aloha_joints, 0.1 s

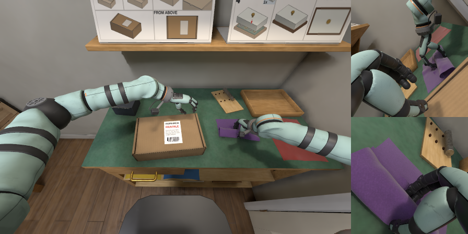R joints 38 79 -51 119 59 -66 82, 463 -320 15, -7 -1 -100, 100 -3 -7, 36, tips 13 15 105, 18 63 106, 4 64 105. L joints 79 42 -69 92 126 -40 -33, 495 -62 144, 2 -39 -92, -3 92 -39, 29, tips 12 -19 104, 18 -60 105, 3 -60 105. Torso joints 221. Base. Head 0 43. Camera 154 -1 537, 62 0 -79, 0 -100 0
[1.379, 0.727, -1.210, 1.599, 2.199, -0.695, -0.572, 0.35, 0.012, -0.019, 0.104, 0.018, -0.060, 0.105, 0.003, -0.060, 0.105, 0.669, 1.380, -0.885, 2.077, 1.024, -1.160, 1.439, 0.45, 0.013, 0.015, 0.105, 0.018, 0.063, 0.106, 0.004, 0.064, 0.105, 0.221, 0.000, 0.000, 0.000, -0.002, 0.751]

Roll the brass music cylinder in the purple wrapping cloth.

[1.380, 0.728, -1.211, 1.602, 2.198, -0.693, -0.570, 0.36, 0.013, -0.019, 0.104, 0.018, -0.059, 0.105, 0.003, -0.060, 0.105, 0.675, 1.382, -0.886, 2.078, 1.039, -1.166, 1.435, 0.44, 0.013, 0.016, 0.105, 0.018, 0.063, 0.106, 0.003, 0.063, 0.105, 0.221, 0.000, 0.000, 0.000, -0.003, 0.751]
